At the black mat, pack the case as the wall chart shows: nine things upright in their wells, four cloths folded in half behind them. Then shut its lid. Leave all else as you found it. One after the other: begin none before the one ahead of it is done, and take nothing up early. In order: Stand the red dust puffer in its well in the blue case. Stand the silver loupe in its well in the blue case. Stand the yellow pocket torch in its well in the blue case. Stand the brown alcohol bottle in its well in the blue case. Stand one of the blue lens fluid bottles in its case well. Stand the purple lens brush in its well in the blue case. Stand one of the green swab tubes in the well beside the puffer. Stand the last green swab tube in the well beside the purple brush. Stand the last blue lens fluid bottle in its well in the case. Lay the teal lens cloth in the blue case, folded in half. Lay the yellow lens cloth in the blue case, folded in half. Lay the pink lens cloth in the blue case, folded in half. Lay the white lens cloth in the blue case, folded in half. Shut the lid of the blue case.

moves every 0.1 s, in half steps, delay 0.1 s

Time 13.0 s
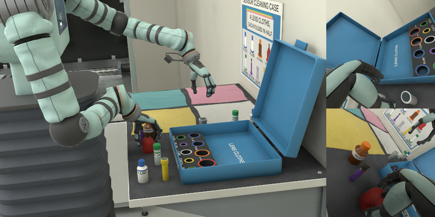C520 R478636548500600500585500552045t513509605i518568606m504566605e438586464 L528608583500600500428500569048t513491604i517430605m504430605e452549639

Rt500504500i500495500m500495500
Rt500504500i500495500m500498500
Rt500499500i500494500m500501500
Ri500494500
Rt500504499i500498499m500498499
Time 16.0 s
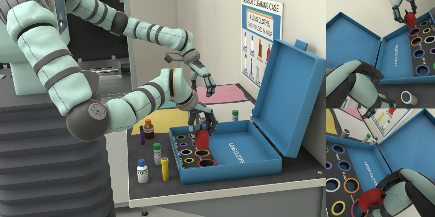C520 R522617510500600500586500552035t513513605i518561605m503561605e456573441 L528608583499600500428500569048t513491604i517430605m504430605e452549639

R505546493
R499530498
R497516499
hold
hold
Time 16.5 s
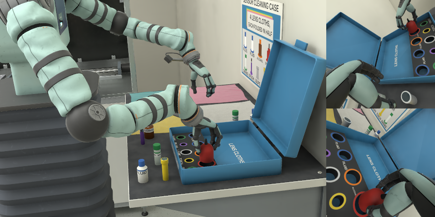C520 R524626509501600500586500552035t513513605i518561605m503561605e455574442 L528608583500600500428500569048t513491604i517430605m504430605e452549639

hold
R498498501498500501500
R498502501495500503500
R498506501493500504500
R499510503492500502500
R499512503
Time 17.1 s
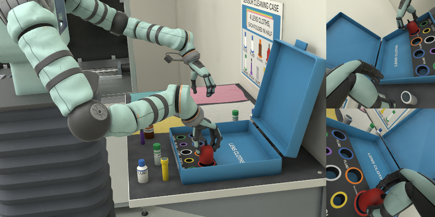C520 R524628509499600497586503552035t513513605i518561605m503561605e456574443 L528608583500600500428500569048t513491604i517430605m504430605e452549639

R498510501
R497512499i499491498m501494498
R497512499
R499512498
R499512498
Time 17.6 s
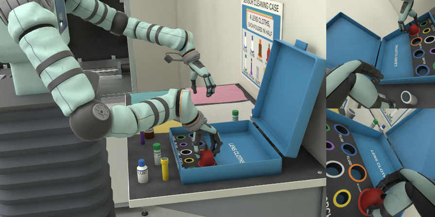C520 R524632509498600495586504551035t513513605i518561605m504561605e456575445 L528608583500600500428500569048t513491604i517430605m504430605e452549639

R497508499
R498502501
hold
R497498499
hold
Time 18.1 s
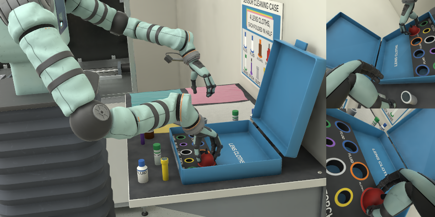C520 R524634509498600495586504551035t513513605i518561605m504561605e456575446 L528608583499600500428500569048t513491604i517430605m504430605e452549639

hold
Rt501511498i499494499m500496499
Rt500504500i500498500m500499500
Rt500499500i500501500m500501500
Rt500499500i500501500m500501500
Rt500498500i500502500m500502500
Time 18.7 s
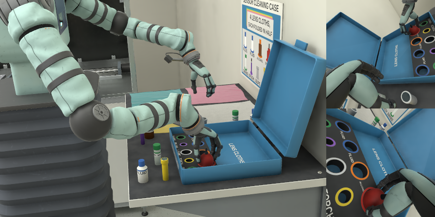C520 R524634509498600495586504551038t513512605i518562605m504562605e456575446 L528608583499600500428500569048t513491604i517430605m504430605e452549639

Rt500498500i500502500m500503500
Rt500495500i500507500m500507500
Rt500493500i500510500m500510500
Rt500495500
hold
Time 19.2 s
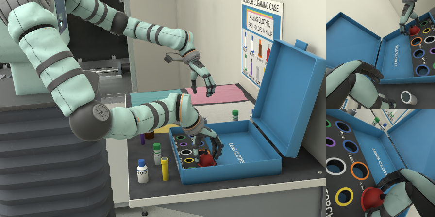C520 R524634509498600495586504551052t513506605i518570606m503571605e456575446 L528608583499600500428500569048t513491604i517430605m504430605e452549639

hold
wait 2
R497490499 L497500499
R497482499 L497504499
R500468500 L499512498
R500454500 L499518498
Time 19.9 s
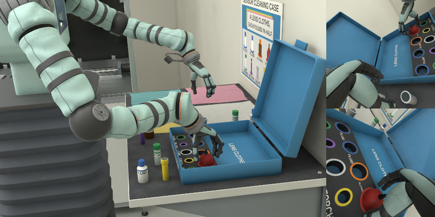C520 R524633509498600495586504551056t512504605i518573605m503573605e456575445 L528608583499600500428500569048t513491604i517430605m504430605e452550639

R499444498 L497522499
R497438499e514484485 L496526498
R492436498 L498528497
R484440496t500502500i500499500m500498500 L499528498
R467456491503500501500t500503500i500498500m500499500 L497528499
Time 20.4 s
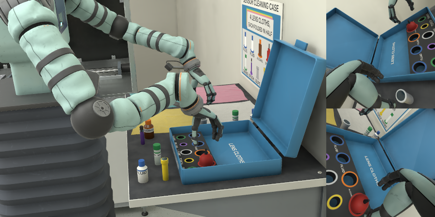C520 R524618509499600495586504551056t512504605i518573605m503573605e458572441 L528616583499600500428500569048t513491604i517430605m504430605e452553636

R450472485t500507500i499495500m500497500 L497526499
R441486481503500501500t500503500i500498500 L497526499
R438496481503500498500t500503500i500498500 L498526497
R438498481i500499500m500498500 L497528499
R441498481503500501500t500502500i500498500m500499500 L497528499
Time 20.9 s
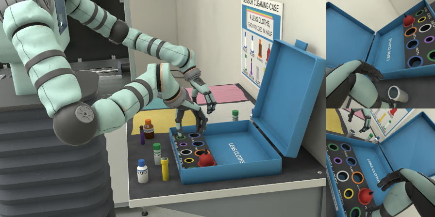C520 R511611505499600497586502551048t513509605i518570605m503571605e449572433 L528624582499600500428500569048t513491604i517430605m504430605e452557632

R439498482503500501500t500507500i500495500m500497500 L500528500
R442502483503500501500t500503500i500497500m500496500 L500526500
R452512484503500501500t500503500i500497500m500498500 L497524499
R464520491t500499500i500499500m500498500 L497520499
R479520496 L497514499
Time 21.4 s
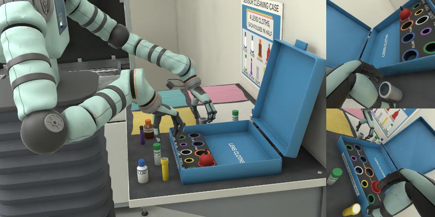C520 R495613500500600500586500551040t513514605i518566605m504567605e436572426 L528633582499600500428500569048t513491604i517430605m504430605e452560628

R492516498 L498506501
R497508499m500499500 L498502501
hold
hold
hold
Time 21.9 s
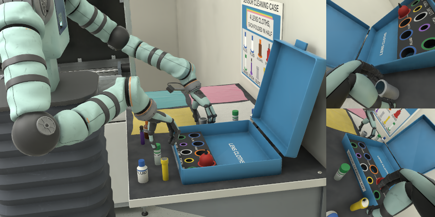C520 R493617500499600500586500551040t513513605i518565605m504566605e433572426 L528635582499600500428500569048t513491604i517430605m504430605e452562627

hold
hold
R498498501 L498496501
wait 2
L498498501t500497500i500503500m500503500
Lt500495500i500505500m500505500
Lm500505500
Lt500495500i500505500m500505500
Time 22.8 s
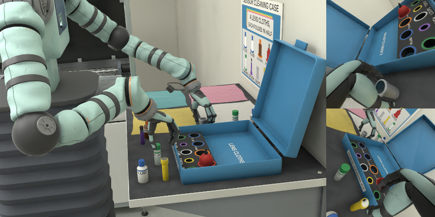C520 R493617500499600500586500551040t513513605i518565605m504566605e433572426 L528635582499600500428500569042t513488604i517433605m504434605e452561627

Lt500496500i500505500m500505500
Lt500496500i501505500m500505500
R498496501 Lt500496500i501505500m500505500
Lt500496500i500505500m500505500
Lt500496500i500505500m500505500
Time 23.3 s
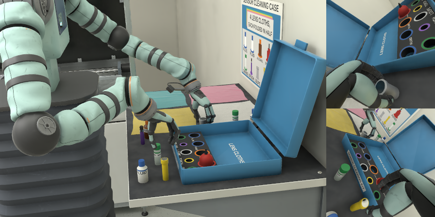C520 R493616500499600500586500551040t513513605i518565605m504566605e433572426 L528635582499600500428500569029t513482604i518440605m504441605e452561627

Lt500496500i500505500m500505500
Lt500496500i500505500m500505500
Lt500499500i500501500m500501500
Lt500495499i500503499m500501499
Lt501491498i500505499m500502499
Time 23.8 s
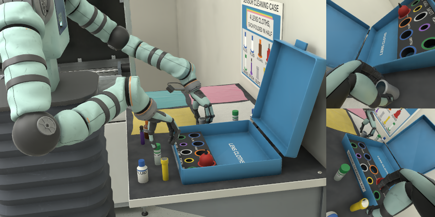C520 R493616500499600500586500551040t513513605i518565605m504566605e433572426 L528635582500600500428500569023t513481605i518444606m504445606e452561627

Lt501488497i499507498m500503498
hold
Lt500489497i499508497m500505498
Li500508498m500505499
hold
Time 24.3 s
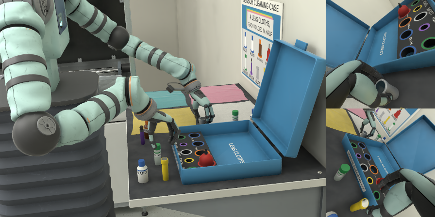C520 R493616500499600500586500551040t513513605i518565605m504566605e433572426 L528635582499600500428500569020t513479604i517445605m503445605e452561627

L497494499
L497488499
L498476501
L498456501
L498440497499500498500
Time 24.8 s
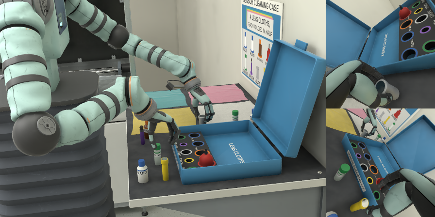C520 R493616500499600500586500551040t513513605i518565605m504566605e433572426 L528632582500600500428500569020t513479604i518446605m503446605e452561628

L494432485
L486432469
R497498499 L479456445500502500500
L473484426
L470496416500502500500
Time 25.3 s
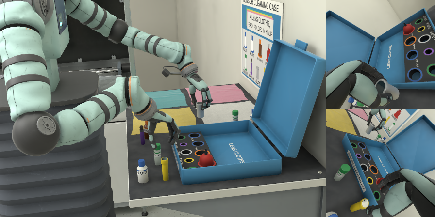C520 R493616500499600500586500551040t513513605i518565605m504566605e433572426 L525617573501600500428500570020t512479604i518446605m503446605e452556633

L470498416
L469498419498504501500
L469496419
L469496419500502500500
L469498419500502500500
